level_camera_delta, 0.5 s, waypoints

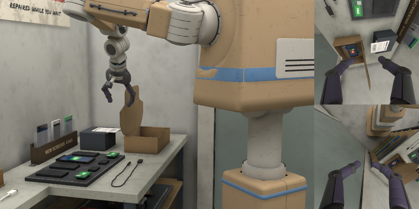R 364 -78 1519, 0 100 0, -87 0 -49, 28, tips 0 -23 146, 0 22 146. L -141 189 1419, -3 87 49, -95 -17 25, 57, tips 0 37 146, 0 -36 147. Base. Camera 398, 0 14 99, 100 0 0

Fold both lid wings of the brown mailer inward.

R500500500500500500501t500500500i500501500 L527500537500500500499t500500500i500500500 B500500544
